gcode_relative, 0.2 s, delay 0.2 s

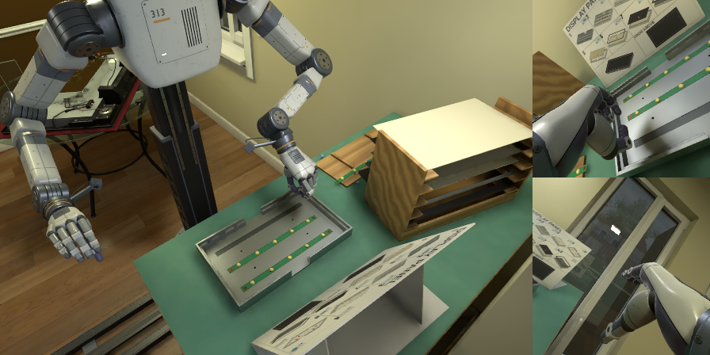R 418 -420 172, 82 7 -57, 57 5 82, 96, tips 15 -12 123, 21 106 124, 4 106 125, -13 107 122, -28 104 102. L 503 102 69, 19 0 -98, -98 1 -19, 10, tips 18 -29 106, 18 -65 108, 7 -44 74, -10 -40 66, -21 -39 59. Base. Camera 993 -367 763, -60 43 -68, 62 79 -5

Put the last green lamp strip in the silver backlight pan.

T2 G91 G1 X-12.4 Y42.0 Z6.6 A-0.1 B-3.1 C0.1 S10.3
